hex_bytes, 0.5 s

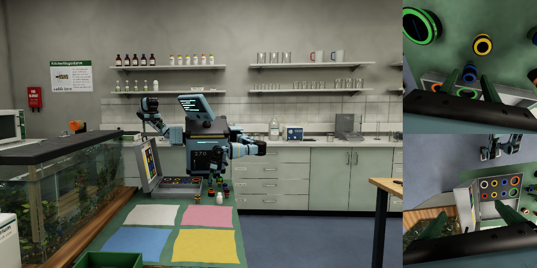R -351 194 1851, 0 100 0, 100 0 4, 110. L 54 527 1746, -26 96 1, -7 -1 -100, 51. Base. Camera 579, 0 12 99, 100 1 0

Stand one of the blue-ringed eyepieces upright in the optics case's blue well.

8008008008008008000008167F785E80080080089A800800800
